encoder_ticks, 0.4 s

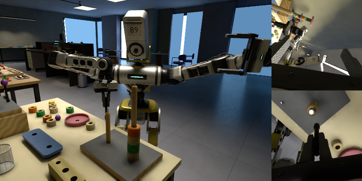R joints 118 45 -98 127 -68 88 54, 319 -139 220, 1 0 -100, 44 -90 0, 10. L joints -55 129 52 38 26 109 -160, 479 343 499, -1 -100 2, 14 2 99, 110. Torso joints 276. Base. Camera 1105 89 533, -96 -9 -28, -10 99 2
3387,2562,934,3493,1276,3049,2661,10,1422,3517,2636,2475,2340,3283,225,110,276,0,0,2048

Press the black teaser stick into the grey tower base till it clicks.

3303,2381,925,3440,1205,2979,2637,0,1422,3517,2636,2474,2340,3283,225,110,276,0,0,2048
